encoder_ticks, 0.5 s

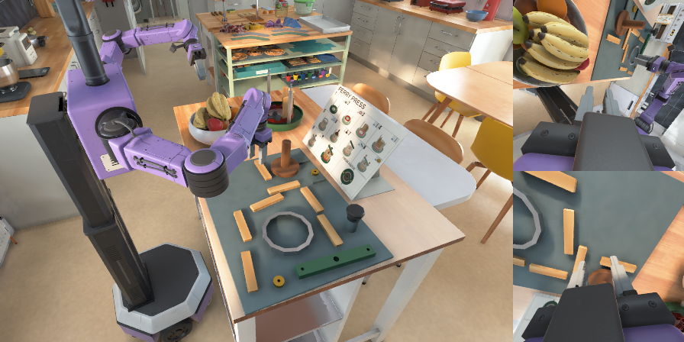R joints 94 65 89 113 -50 -112 -117, 463 -264 1061, 0 0 -100, -38 92 0, 41. L joints 128 75 65 112 -15 -85 57, 441 203 1199, 0 -71 -71, 0 -71 71, 20. Torso joints 829. Base. Camera 94 -997 1674, 35 69 -64, 89 -46 -1
3120,2786,3064,3336,1478,769,715,41,3509,2904,2782,3325,1878,1081,2693,20,829,0,0,2048

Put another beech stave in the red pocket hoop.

3161,2797,3017,3304,1480,782,943,41,3509,2904,2782,3325,1878,1081,2693,20,829,0,0,2048
